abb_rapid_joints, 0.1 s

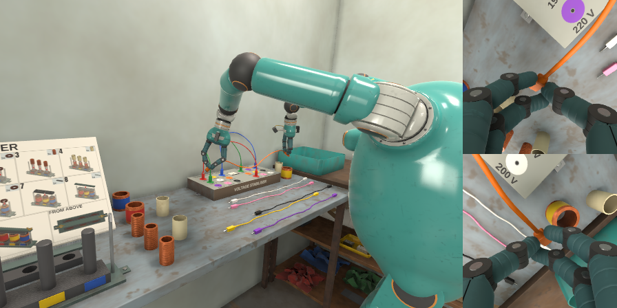R joints 111 50 -111 79 100 -70 89, 574 -232 163, 14 -22 -97, 73 -63 25, 0, tips 0 -8 144, 12 12 146, -12 -3 143. L joints 107 50 -107 76 -82 69 -98, 594 246 156, 17 20 -97, -78 -57 -25, 0, tips 0 10 145, 12 -10 146, -12 3 142. Torso joints 482. Base. Camera -166 860 411, 71 -67 -21, -68 -73 5
T_ROB_R: MoveAbsJ [110.9,49.6,-110.7,79.5,100.3,-70.1,89.5], vmax, fine, tool0;
T_ROB_R: g_MoveTo 0.0;
T_ROB_R: Set_thumb [0.0,-8.5,143.7];
T_ROB_R: Set_index [11.5,12.1,146.5];
T_ROB_R: Set_middle [-11.5,-3.0,143.1];
T_ROB_L: MoveAbsJ [107.2,50.4,-107.2,75.7,-82.1,69.4,-98.4], vmax, fine, tool0;
T_ROB_L: g_MoveTo 0.0;
T_ROB_L: Set_thumb [0.0,9.9,144.6];
T_ROB_L: Set_index [11.5,-10.3,146.1];
T_ROB_L: Set_middle [-11.5,3.0,142.0];
Set_torso [482.1];
Set_base [0.0,0.0,0.0];

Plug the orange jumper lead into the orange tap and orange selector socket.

T_ROB_R: MoveAbsJ [109.3,52.2,-107.3,77.3,103.7,-67.4,89.2], vmax, fine, tool0;
T_ROB_R: Set_thumb [0.0,4.1,137.5];
T_ROB_R: Set_index [11.5,-3.9,139.4];
T_ROB_R: Set_middle [-11.5,-9.3,139.7];
T_ROB_L: MoveAbsJ [105.5,52.7,-103.3,72.9,-77.4,67.1,-100.0], vmax, fine, tool0;
T_ROB_L: Set_thumb [0.0,-2.9,138.7];
T_ROB_L: Set_index [11.5,8.4,136.6];
T_ROB_L: Set_middle [-11.5,5.9,140.2];
